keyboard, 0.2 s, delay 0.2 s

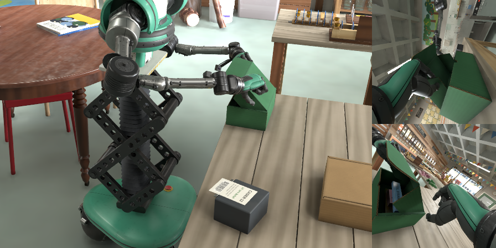R 276 764 1625, 45 83 32, 65 -56 52, 26, tips 15 18 125, 15 76 125, 6 43 74, -10 40 66, -21 39 60. L 274 792 1862, 49 44 -75, 43 63 65, 0, tips 16 -37 123, 17 -53 124, 6 -45 63, -10 -43 56, -22 -42 51. Base. Camera 1710, 1 48 88, 100 -3 0

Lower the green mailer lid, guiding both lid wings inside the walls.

R> a2 r12 w7 e2 j8 z4
